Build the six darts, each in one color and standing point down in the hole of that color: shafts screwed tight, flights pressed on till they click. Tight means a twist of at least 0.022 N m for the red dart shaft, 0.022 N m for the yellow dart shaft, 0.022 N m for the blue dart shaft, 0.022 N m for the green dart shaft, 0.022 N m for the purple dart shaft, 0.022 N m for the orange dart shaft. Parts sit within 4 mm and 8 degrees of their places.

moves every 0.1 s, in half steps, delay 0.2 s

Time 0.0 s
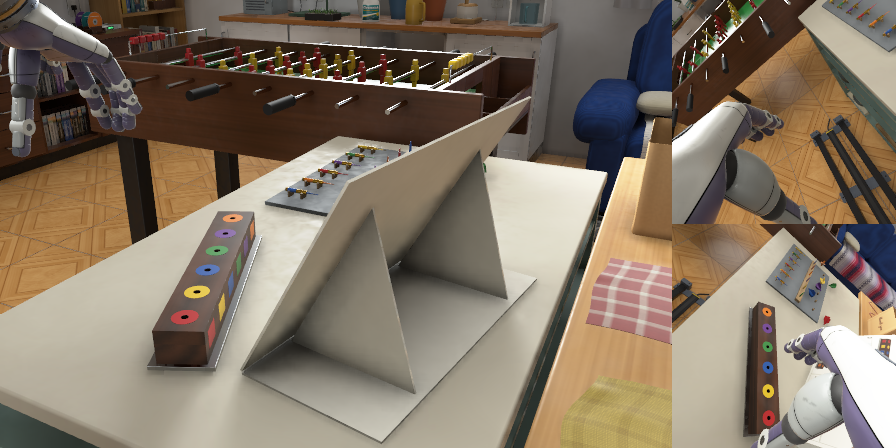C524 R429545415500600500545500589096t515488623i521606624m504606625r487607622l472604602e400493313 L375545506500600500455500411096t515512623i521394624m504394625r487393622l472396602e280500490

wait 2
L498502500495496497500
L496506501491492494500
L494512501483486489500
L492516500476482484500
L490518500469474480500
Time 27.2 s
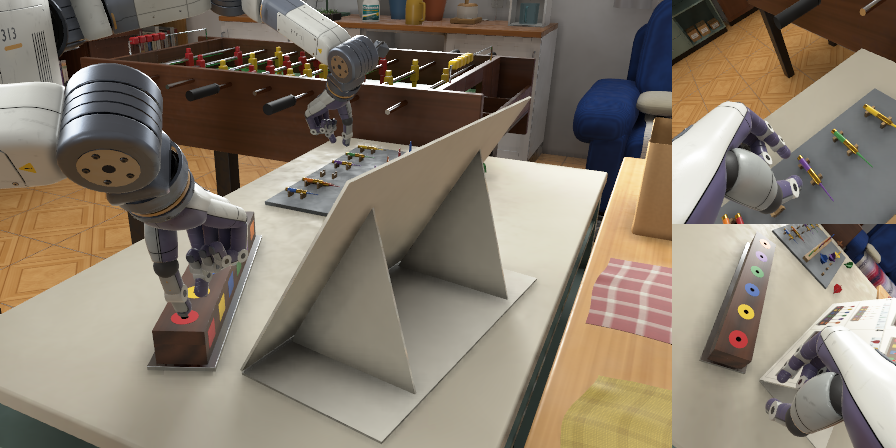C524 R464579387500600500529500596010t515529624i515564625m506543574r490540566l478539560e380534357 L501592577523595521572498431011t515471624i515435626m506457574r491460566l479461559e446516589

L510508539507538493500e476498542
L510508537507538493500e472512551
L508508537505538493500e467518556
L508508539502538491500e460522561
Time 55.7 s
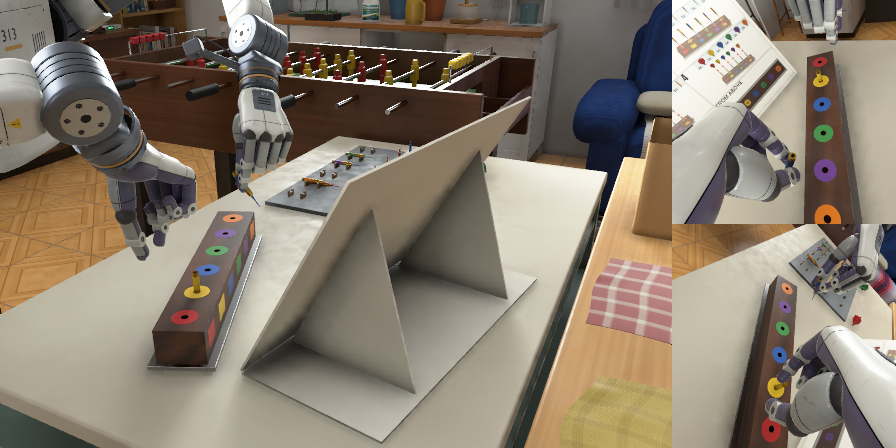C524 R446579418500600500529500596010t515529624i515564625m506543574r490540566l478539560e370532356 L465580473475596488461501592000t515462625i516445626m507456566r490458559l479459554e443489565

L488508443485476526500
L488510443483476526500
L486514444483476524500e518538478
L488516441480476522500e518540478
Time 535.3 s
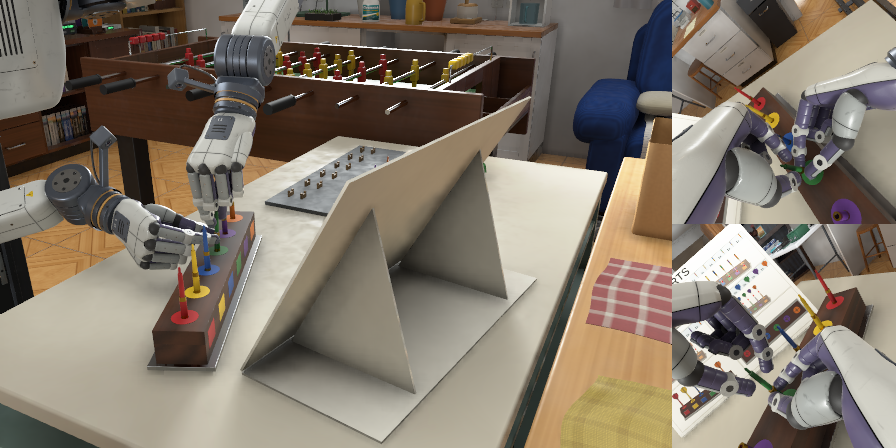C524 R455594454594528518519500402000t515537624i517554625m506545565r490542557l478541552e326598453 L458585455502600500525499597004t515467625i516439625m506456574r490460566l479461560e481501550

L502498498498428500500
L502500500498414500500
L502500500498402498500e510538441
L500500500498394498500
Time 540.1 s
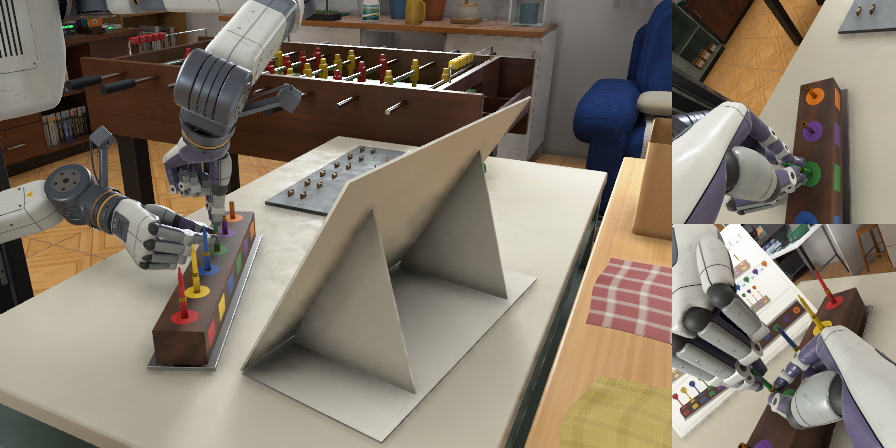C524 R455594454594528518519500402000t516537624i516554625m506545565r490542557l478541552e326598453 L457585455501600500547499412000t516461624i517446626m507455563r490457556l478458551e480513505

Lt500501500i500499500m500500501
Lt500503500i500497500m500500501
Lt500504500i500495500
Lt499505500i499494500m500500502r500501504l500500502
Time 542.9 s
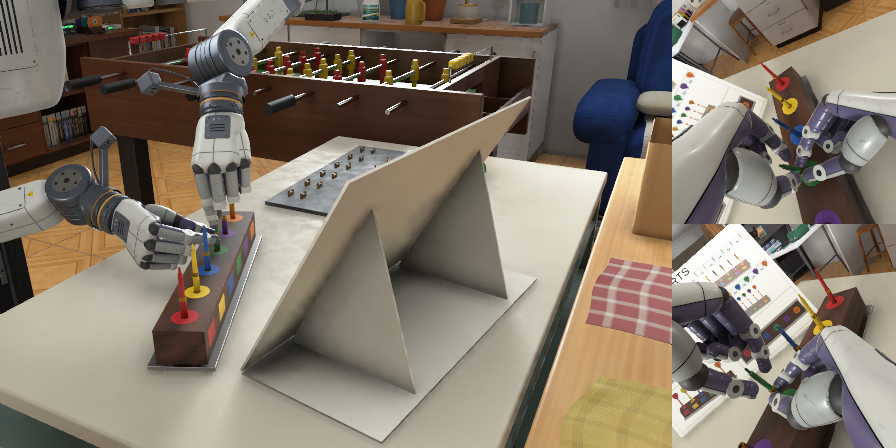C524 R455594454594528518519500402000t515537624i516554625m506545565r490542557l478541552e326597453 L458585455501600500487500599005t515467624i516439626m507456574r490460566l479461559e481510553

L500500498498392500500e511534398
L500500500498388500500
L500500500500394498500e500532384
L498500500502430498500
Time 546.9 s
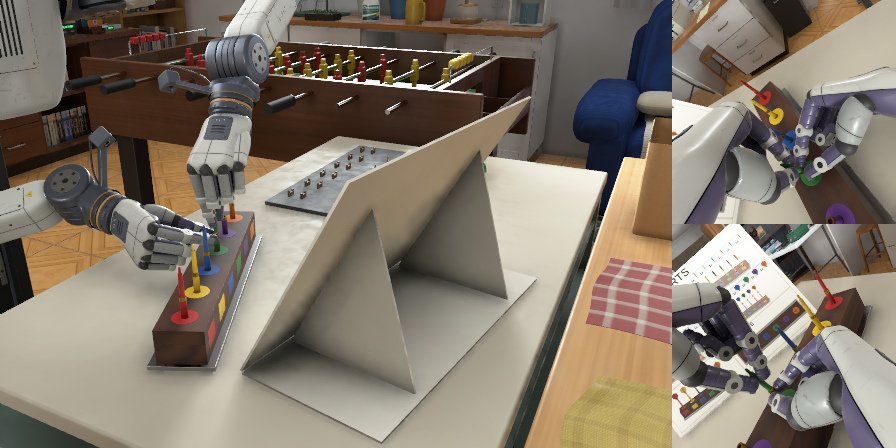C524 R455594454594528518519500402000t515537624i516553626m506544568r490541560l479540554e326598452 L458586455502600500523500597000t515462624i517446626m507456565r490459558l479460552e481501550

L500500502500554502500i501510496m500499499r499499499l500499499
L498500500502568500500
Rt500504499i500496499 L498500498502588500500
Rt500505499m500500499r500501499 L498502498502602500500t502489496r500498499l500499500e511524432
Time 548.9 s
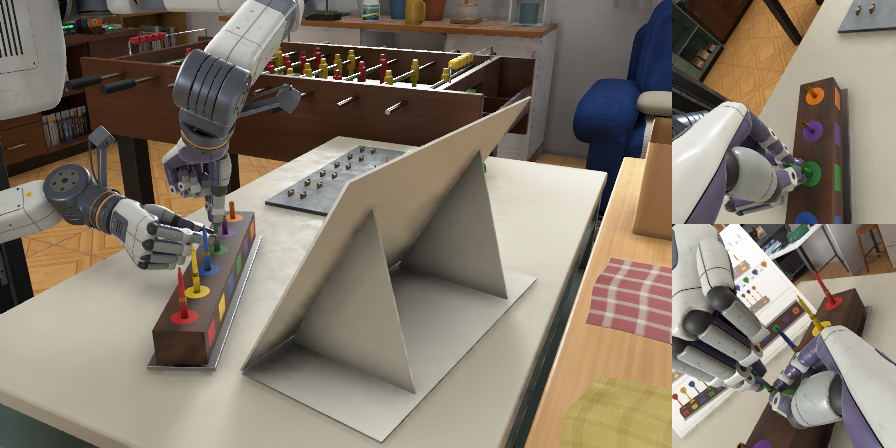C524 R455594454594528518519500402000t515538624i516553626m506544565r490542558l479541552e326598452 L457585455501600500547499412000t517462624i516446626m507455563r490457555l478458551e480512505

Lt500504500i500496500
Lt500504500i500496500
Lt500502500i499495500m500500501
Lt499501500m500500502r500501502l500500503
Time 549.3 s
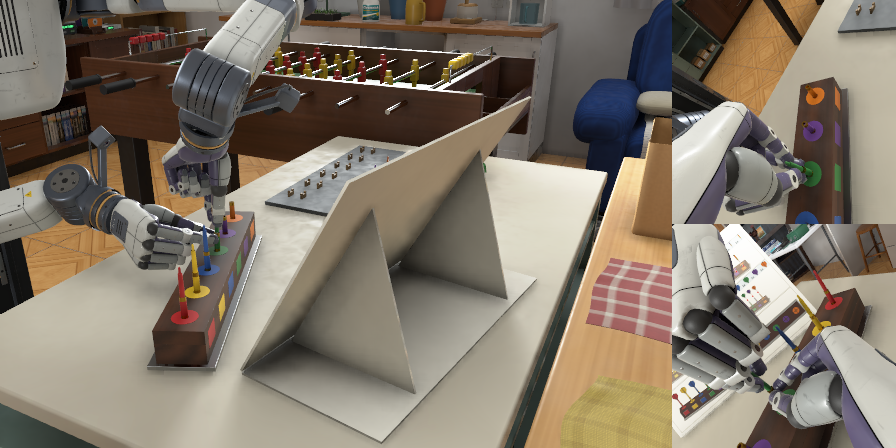C524 R455594454594528518519500402000t515539624i516553625m506544565r490542558l479541552e326598452 L457585455502600500547499412001t517465624i516444626m507455563r490457555l478458551e480512505

Lm500501507r500502506l501502505
L502500500500478500500m500501505r500502504l501503506
L502500500498436500500t499500500m499501507r500502507l500502503e509502535
L502502500498404500500t499500500m499500505l500500502
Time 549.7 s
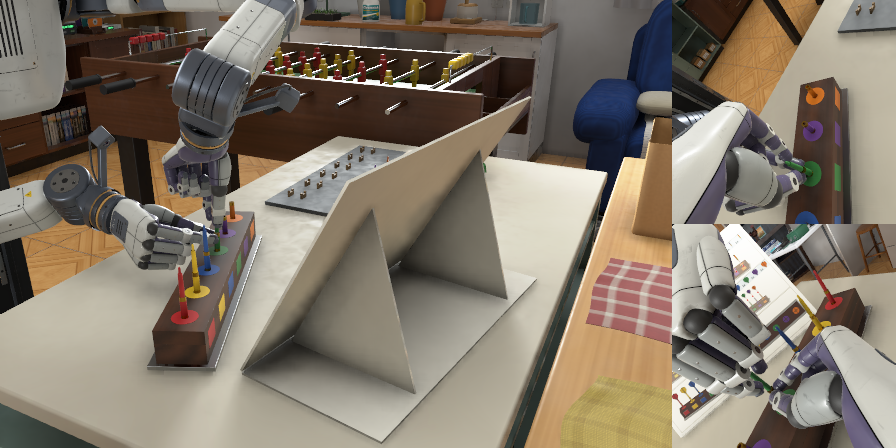C524 R455594454594528518519500402000t515539623i516553625m506544565r490542558l479541552e326598452 L457585455502600500548499412004t516467624i515440626m507456567r490458559l478459554e480512505

L502500502498394500500m500500505r500501505l500500502
L502500502498394500500m500500502r500500502e515506585
L502500500496394501500m500500502r500500501
L502500500496394501500l501500501e507498594
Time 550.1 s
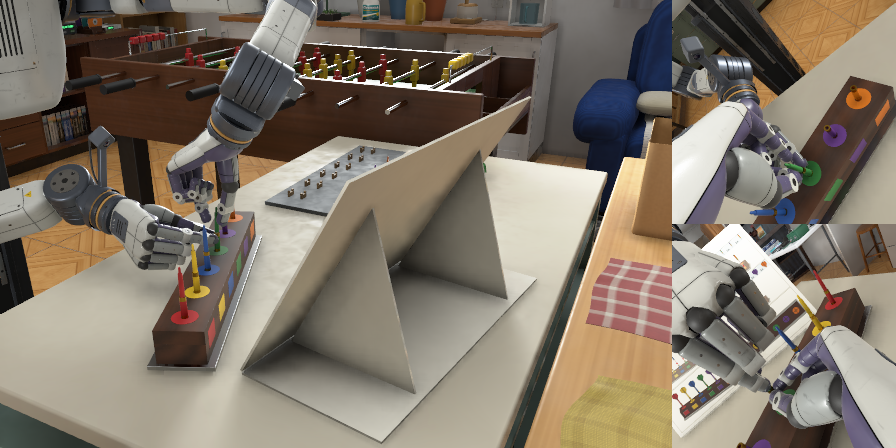C524 R455594454594528518519500402000t515539623i517552625m506544565r490542558l479541552e326598452 L457585455502600500592498460004t515467624i515439626m506456573r490460565l478460558e483514516

L502500502496392501500
L502500502496392501500e495484595
L502500500496390501500
L500500500496402501500e489472568
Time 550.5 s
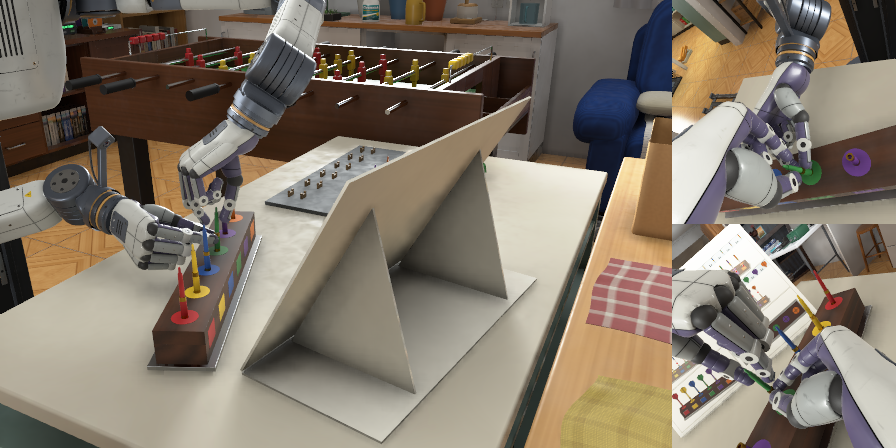C524 R455594454594528518519500402000t515539623i517552625m506544565r490542558l479541552e326598452 L457586455503600500594497534004t515467624i515439626m506456574r490460566l479461559e484513534

L500500500496418501500e490460541
L500498500496434501500
L502498500498440500500e493454507
L500500502498442500500
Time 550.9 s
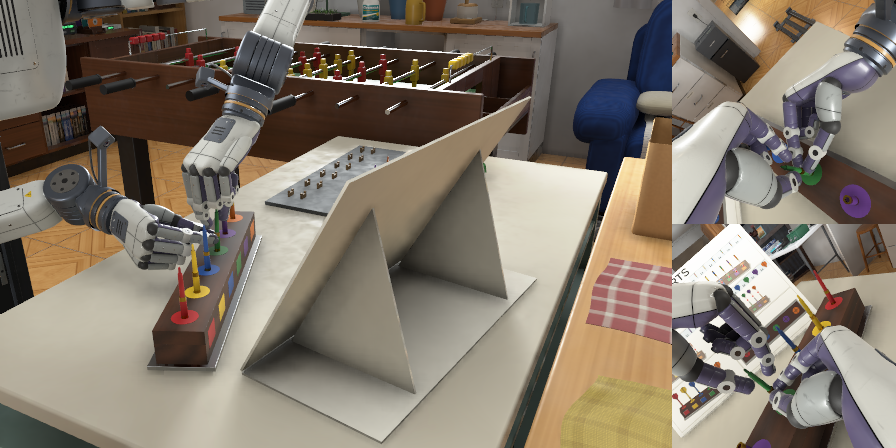C524 R455594454594528518519500402000t515539623i517552625m506544565r490542558l479541552e326598452 L458586455502600500554499584004t515467624i515440626m506456574r490460566l479461559e482507548

L498500502498446500500e496476503
L498502502498448500500
L502500500500446500500
L502502500500436500500
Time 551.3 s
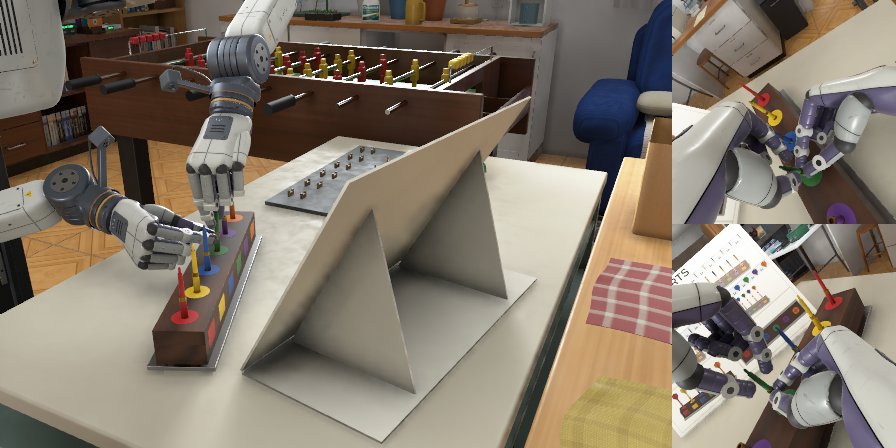C524 R455594454594528518519500402000t515539623i517552625m506544565r490542558l479541552e326598452 L457585455502600500517500599004t515467624i515440626m506456574r490460566l479461559e481500549

L502500500498424500500
L502500500496410501500e508542472
L502500500496400499500
Rt502504499i501494498m500500499r500500499 L502500498498396498500
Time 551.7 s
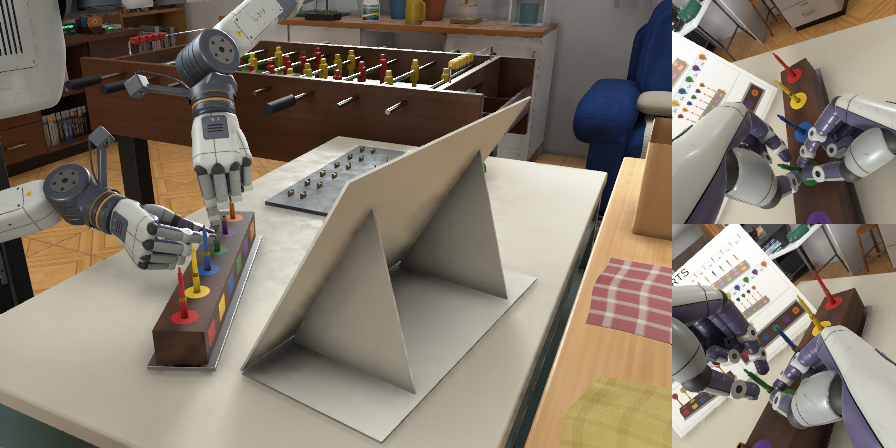C524 R455594454594528518519500402000t515539623i517552625m506544565r490542558l479541552e326597452 L457586455502600500469500595004t515467624i515440626m506456574r490460566l479461559e481509551

L500500498500392500500e509534388
L500500500500392500500
L500502500500392500500e495532385
L498502502500412500500e491516408
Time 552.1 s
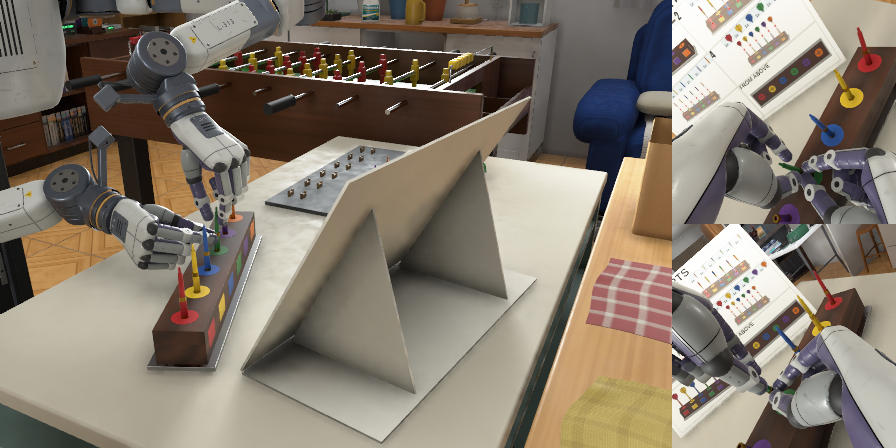C524 R455594454594528518519500402000t515539623i517552625m506544564r490542557l479541552e326598453 L458585455501600499413502549004t515467624i515440626m506456574r490460566l479461559e484516536

L498500500502450500500
hold
L500502502
hold
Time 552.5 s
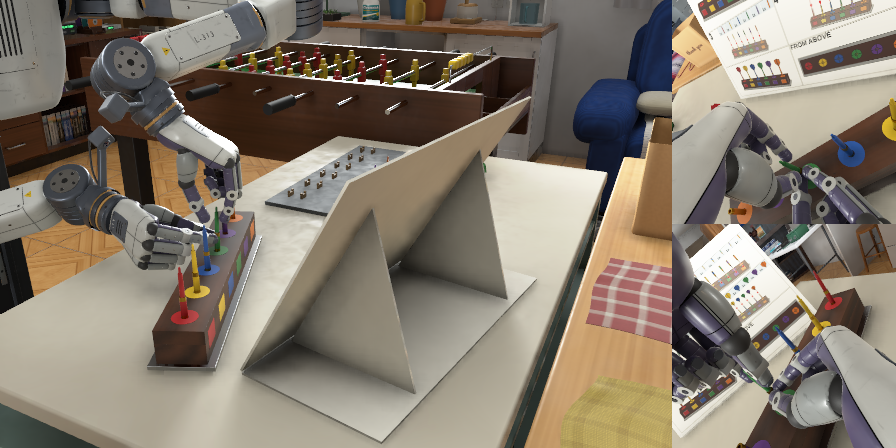C524 R454594454594528518519500402000t515539624i517551625m506544564r490542557l479541552e326598453 L457585455502600499400502501004t515467624i515440626m506456574r490460566l479461559e483520519

hold
Ri501496499
Rt500502500i500499500
Rt500499500i500501500
Rt500497500i499503500
Rt500495500i499505500
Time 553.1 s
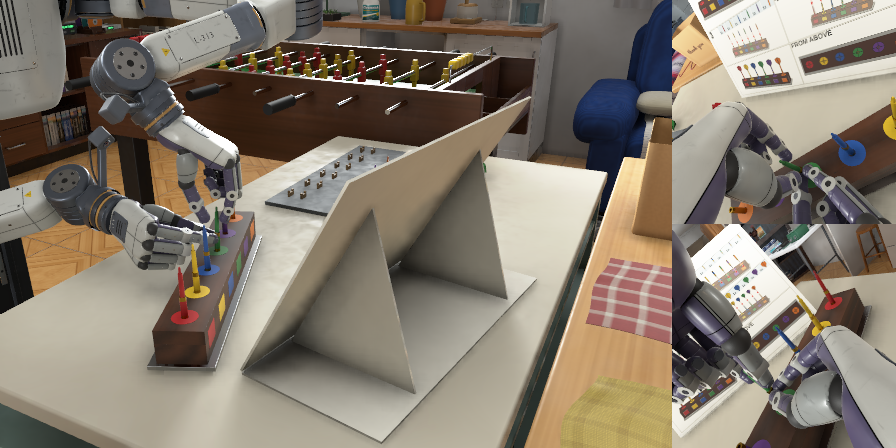C524 R454594454594528518519500402000t515539624i517552626m506544564r490542557l479541552e326598452 L457585455502600500400502501004t515467624i515440626m506456574r490460566l479461559e483520518

Rt501490500i499511499m500500502r500500502l500499502
Rt500490500i498512499m500497504
Rt500495500i499507500m500499507r500498506l500498505
Rt500500501r500499505
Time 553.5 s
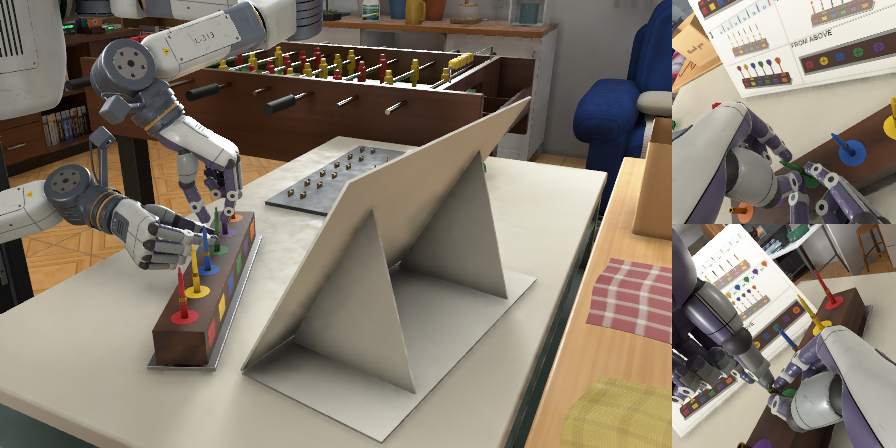C524 R455594454594528518519500402002t515534624i516557625m506544565r490542558l478541552e326598453 L457585455502600500400502501004t515467624i515440626m506456574r490460566l479461559e483520518

Ri500499501m500501504r500500504l500500503
Rm500501503r500500502l501500502
Rr500500502l501500502
Rm500500502
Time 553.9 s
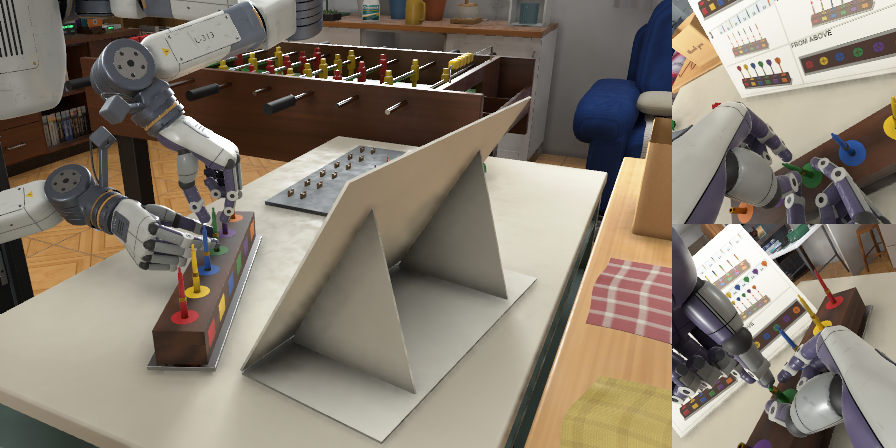C524 R455594454594528518519500402010t515529625i515564625m506543571r490541563l478539557e326598453 L457585455502600500400502501004t515467624i515440626m506456574r490460566l479461559e483520518

Rr500500502
Rm500500501
R502500502
hold
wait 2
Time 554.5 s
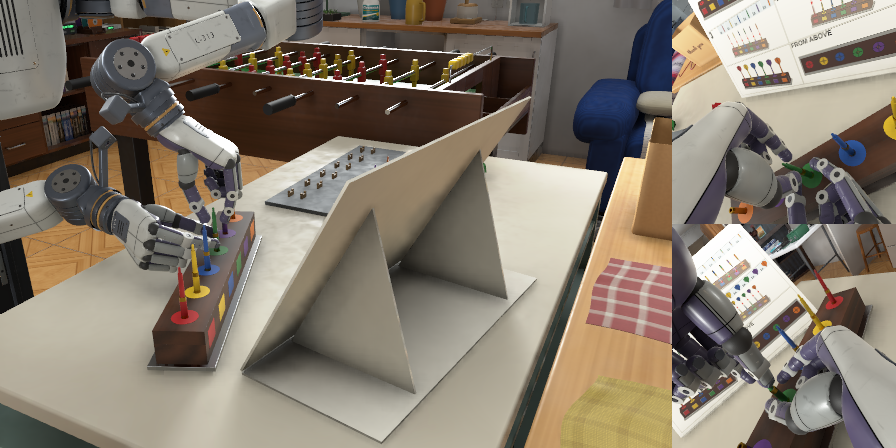C524 R455594454594528518519500402009t516530625i515564626m506543574r490541566l479539559e326598453 L457585455502600500400502501004t515467624i515440626m506456574r490460566l479461559e483520518

Rt500506500i501494500
hold
Rt500506500i501494500
Rt499506500i500494500
Rt499506500i500494500
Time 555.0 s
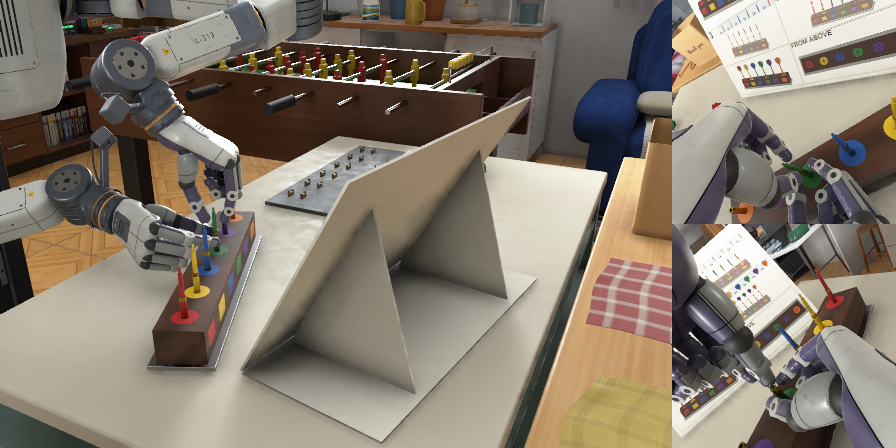C524 R455594455594528518519500402003t516534625i516560626m506543574r490541566l479539559e327598453 L457585455502600500400502501004t515467624i515440626m506456574r490460566l479461559e483520518

Rt499502499i500495499
Rt500506497i501494497m500500499r500500499
Rt501510496i502490496m500500497r500500497l500500498
Rt502512496i502490496
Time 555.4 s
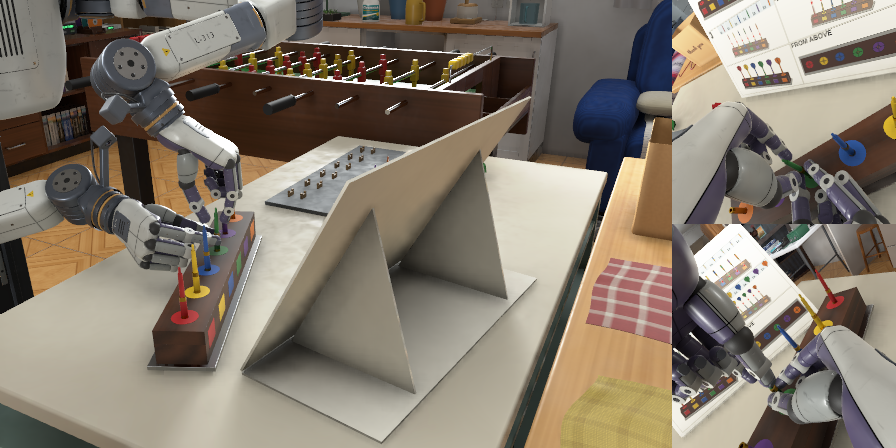C524 R455594455594528518519500402000t515537626i516556627m506543574r490541566l479539559e327598453 L457585455502600500400502501004t515467624i515440626m506456574r490460566l479461559e483520518

Rm500500497r500500497l501500497
Rm500500497r500500497
Rm500500497l501501497
Rm500500497r500500497
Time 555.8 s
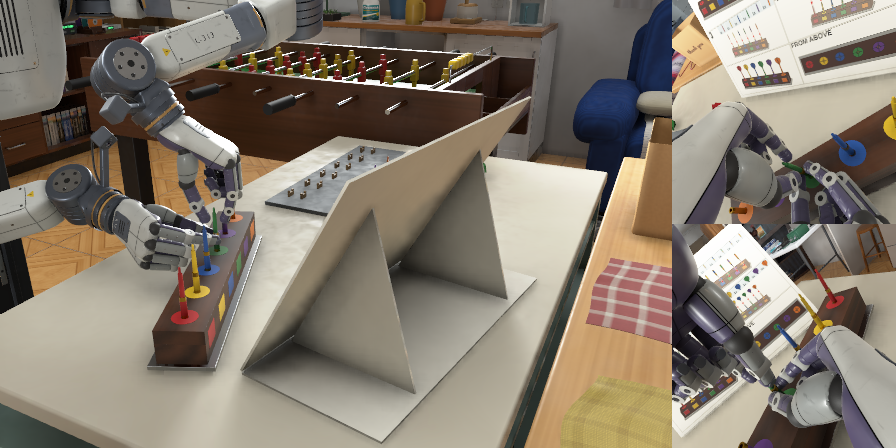C524 R455594455594528518519500402000t515538624i516555626m506543571r490541563l479539557e327598453 L457585455502600500400502501004t515467624i515440626m506456574r490460566l479461559e483520518

hold
Rm500500497r500500497l500500498
Lt500495500i501506500
hold
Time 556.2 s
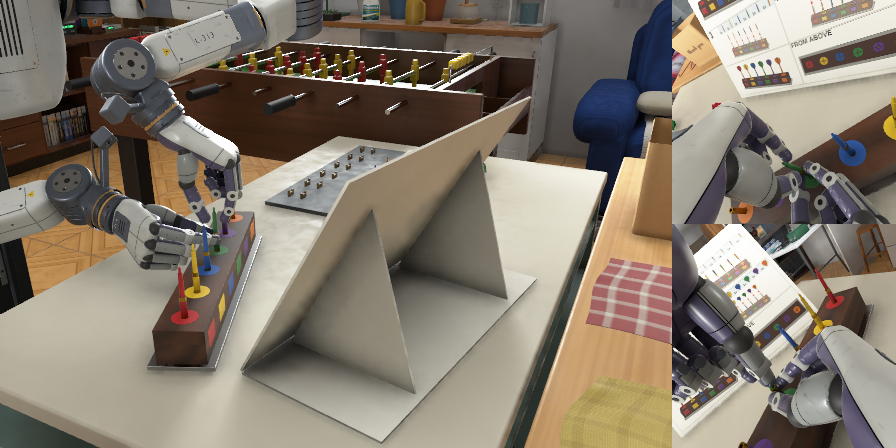C524 R455594455594528518519500402000t515538624i516555626m507543568r490541560l479540554e327598453 L457585455502600500400502501004t515467624i515440626m506456574r490460566l479461559e483520518

Rm500500497r499501498l500501498 Li501507500
Lt500496500i501506499
Lt500498499i501504498
Rm500501499r500501499l500501499 Lt500494498i501507497m500500498r500500499l500500499
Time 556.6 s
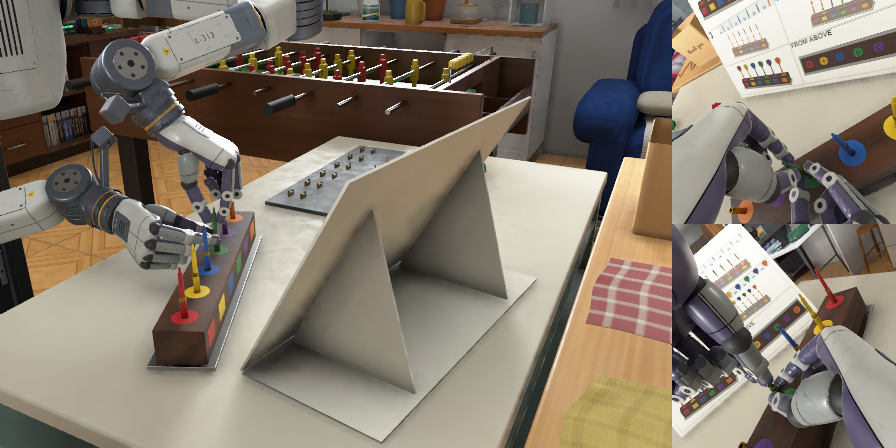C524 R455594455594528518519500402000t515538624i516555626m507544564r490541558l479540552e327598453 L457585455502600500400502501000t515463625i516445626m506456574r490460566l479461559e483520518

L500500500500520500500t501490496i502510496m500500497r500500497l500500497
L502500500500560500500
L502500500502592500500m500500497r500500497e510462586
L500500502502606500500m500500497r500500497l501499498
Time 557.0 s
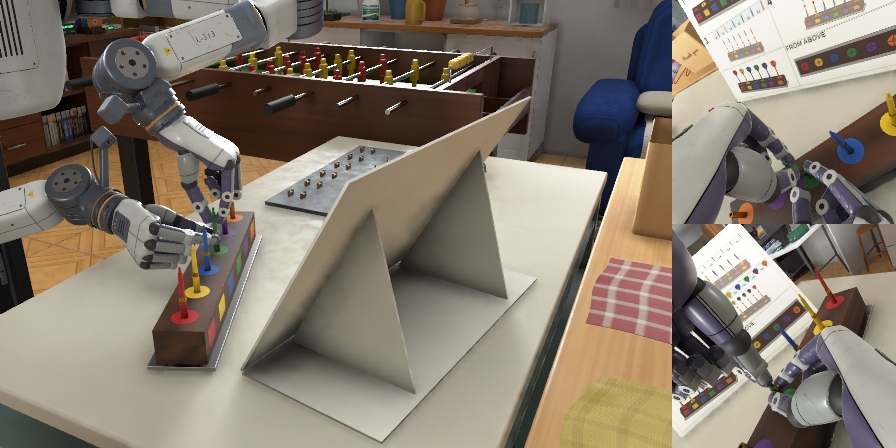C524 R455594454594528518519500402000t516538624i516555626m507544563r490542556l478542551e327598453 L457585455502600500401502511000t515462624i517446626m506456572r490460564l479460557e483520519

R500500500 L500500500502608500500m500500497l501499498e496466611
L500500500500608500500m500500497r500500497l501499498
L500498498500604500500m500500497r500500497l500500498e488462588
L500500500500598502500
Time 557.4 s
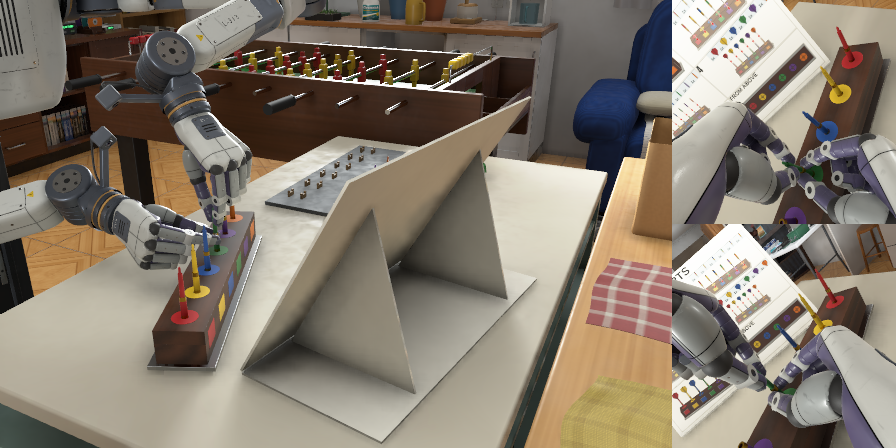C524 R455594455594528518519500402000t516538624i517555626m507545563r490542556l478542551e326598453 L458586455502600501434501575000t516462624i517446626m506456569r490460561l479460555e484513538

L498500500500590502500m500500497r500499498l500500498
L500500498500570502500
L500498498500554502500e496440480
L500500498500544502500m500499498r499499499l500499499e494430462
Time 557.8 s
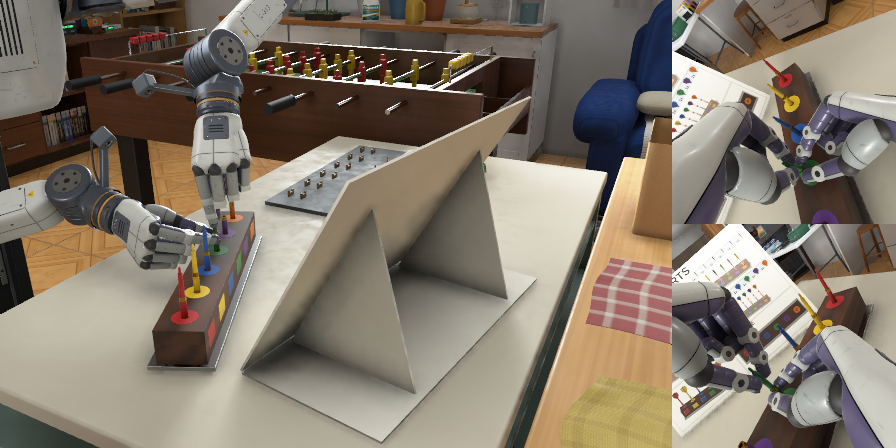C524 R455594455594528518519500402000t515537624i517555626m507545563r490542556l478542551e326598453 L457586455502600500495500600000t515461624i517446626m506456566r490460558l479460552e481505550

L502498500500542500500e493444467
L502500500500542498500e500490488
L502500500500546500500t502492497r500499499e507542513
L500500500502552502500e511574522
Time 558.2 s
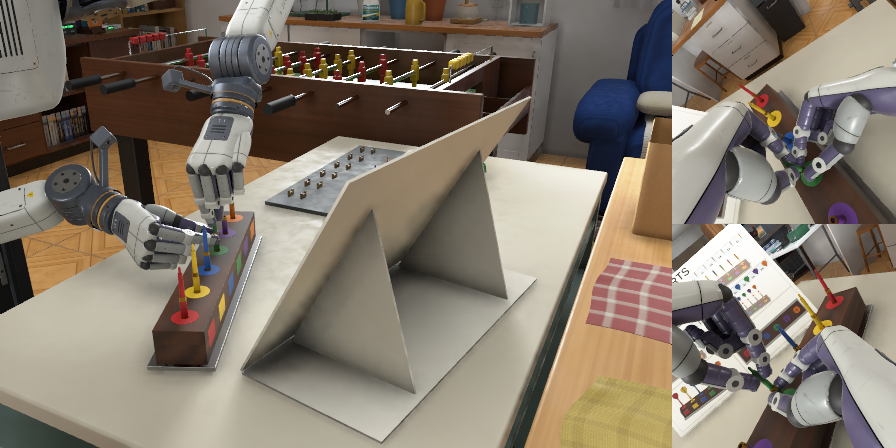C524 R455594454594528518519500402000t516537624i517555626m507545563r490542556l478542551e326598453 L457585455502600500527500596000t515461624i517446626m506455563r490459557l478459551e480493545

L498500500502556502500e510580510
L498500500500562500500e508572500
L498500500500580500500
L498502500502598500500
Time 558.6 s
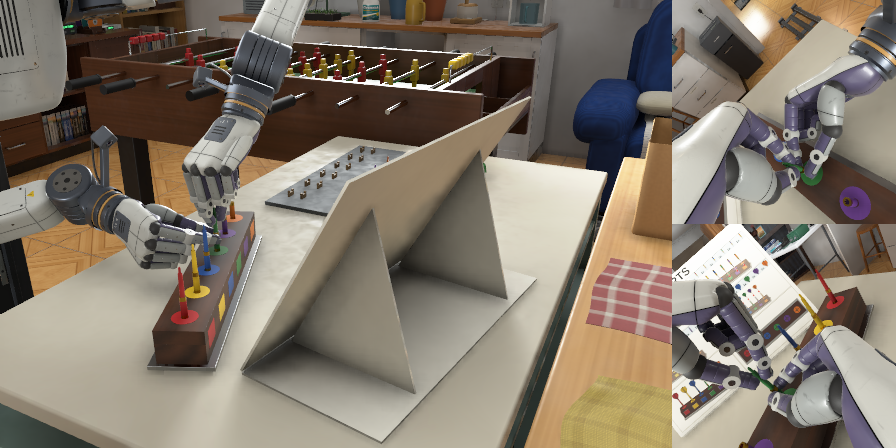C524 R455594455594528518519500402000t516537624i517555626m507545563r490542556l478542551e327598453 L457585455502600500560499580000t516462624i517446626m506455563r490458556l478458551e482504547

L500498498502606500500
L500500498502606500500
L498500500504608499500t501493498i500508497r500499499e500504400
L498500502504608499500t501494498r500499500
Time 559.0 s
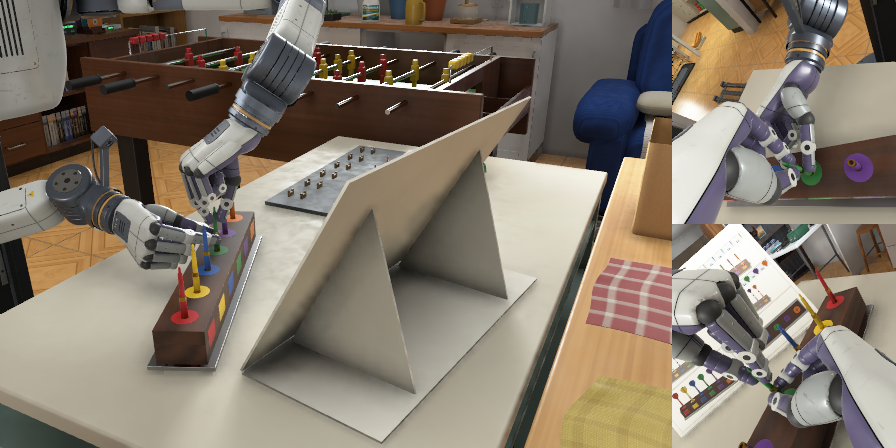C524 R455594455594528518519500402000t516537625i517555626m507545563r490542556l478542551e327598453 L457585455502600499597498524000t516462624i517446626m506455563r490458556l478458551e484514537

L500498500504608497500t501493498e489494406
L500500500502606498500t501491498i501509497e485486415
L500500502502608498500t501491497e483478418
Re500500498 L500500502504596499500
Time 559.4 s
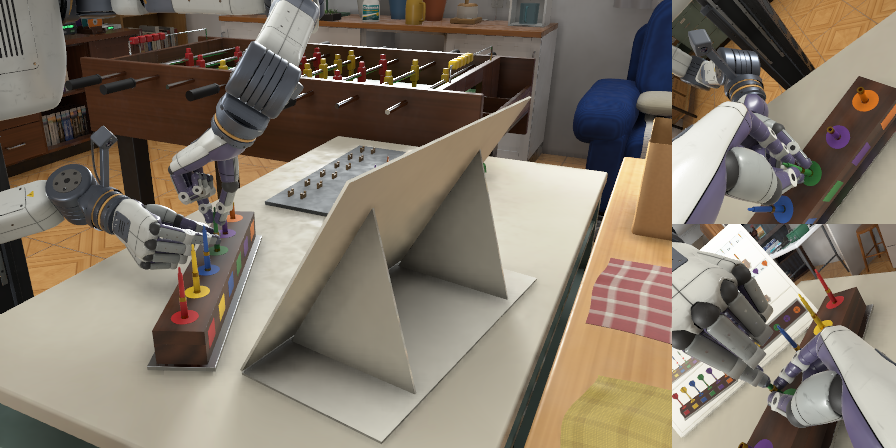C524 R455594454594528518519500402000t516537625i517555626m507545563r490542556l478542551e327598453 L457585455502600499587498450000t516462624i516446625m506455563r490457556l478458551e483515518

L500498500504560499500
L500500500502524500500i502510496r500500499
Le500492498
Re498500498 L500500502
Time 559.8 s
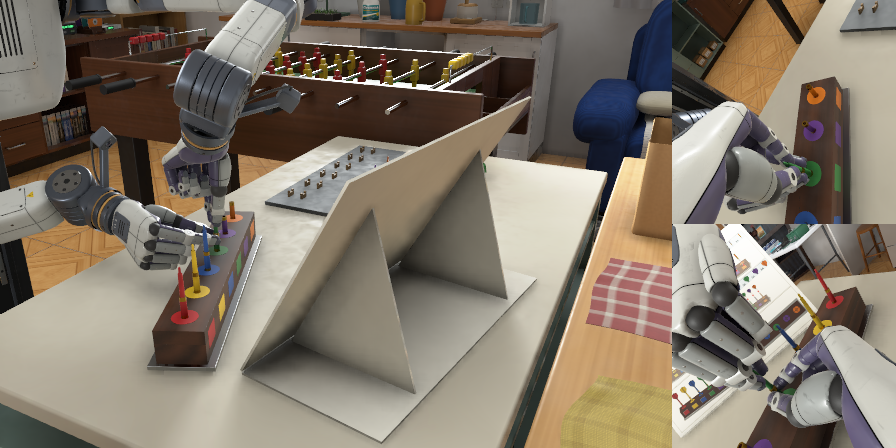C524 R455594454594528518519500402000t516537625i517555626m507545563r490542556l478542551e327598453 L457585455502600500548499412000t517462624i516446626m506455563r490457556l478458551e480512505

hold
hold
Lt500493498i501506498
Lt500498499i500502499
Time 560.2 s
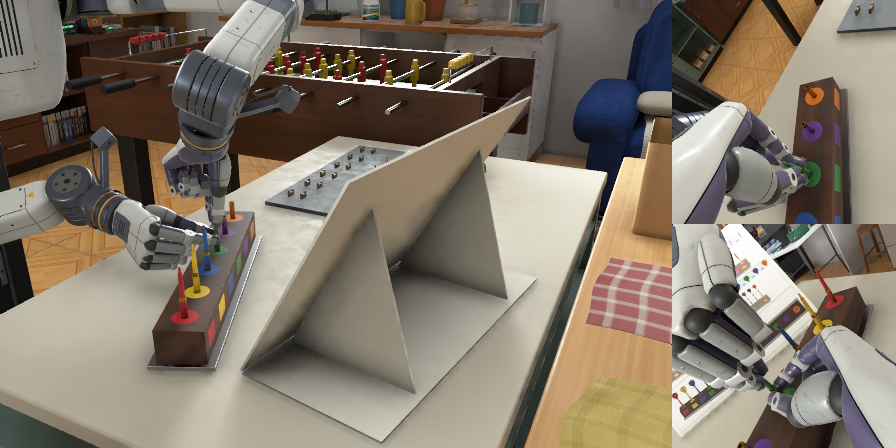C524 R455594454594528518519500402000t516537625i517555626m507545563r490542556l478542551e327598453 L457586455502600500547499412000t517462624i517447625m506455563r490457556l478458551e480512505

Lt500501500i500499500
Lt500504500i500497500
Li500497500
hold
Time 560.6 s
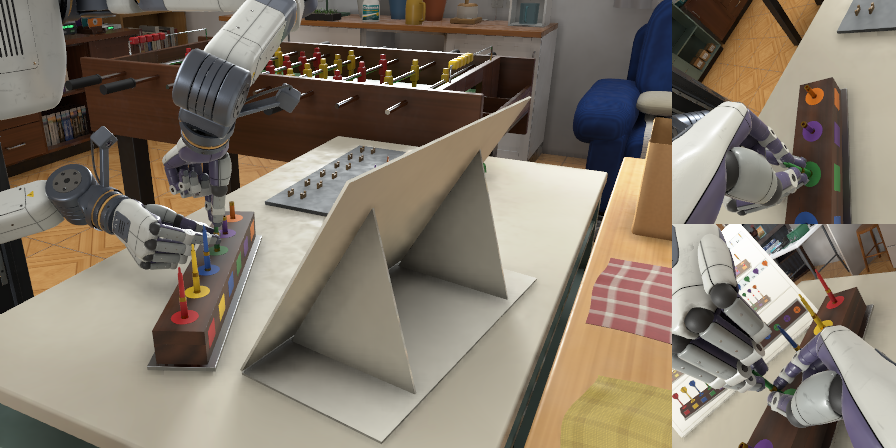C524 R455594454594528518519500402000t516537625i517555626m507545563r490542556l478542551e327598453 L457585455502600499547499412000t517464624i516445625m506455563r490457556l478458551e480512505

Lt500501500i499496500m500500502r500501502l500501501
Lt499500500r500501504l500501503
L500500500500490500500m500501507l500501503e500494502
L500500500500454500500t499500500m500501504r500501506l501501505e507498523
